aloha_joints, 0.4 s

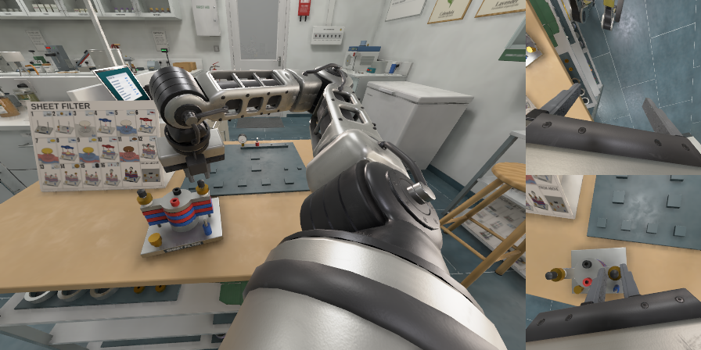R joints 122 70 -106 135 -99 97 98, 372 -303 966, 35 -27 -90, -60 -80 0, 25. L joints 137 40 -100 81 124 -115 46, 407 224 1171, 0 0 -100, 0 100 0, 110. Torso joints 321. Base. Head -62 36. Camera 81 -77 1209, 38 -71 -59, -88 -47 0
[2.393, 0.692, -1.752, 1.420, 2.167, -2.004, 0.801, 1.00, 2.129, 1.228, -1.848, 2.354, -1.719, 1.695, 1.708, 0.22, 0.321, 0.000, 0.000, 0.000, -1.082, 0.629]

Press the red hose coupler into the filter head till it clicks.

[2.393, 0.692, -1.752, 1.420, 2.167, -2.004, 0.801, 1.00, 2.126, 1.302, -1.835, 2.220, -1.771, 1.698, 1.530, 0.22, 0.321, 0.000, 0.000, 0.000, -1.082, 0.629]
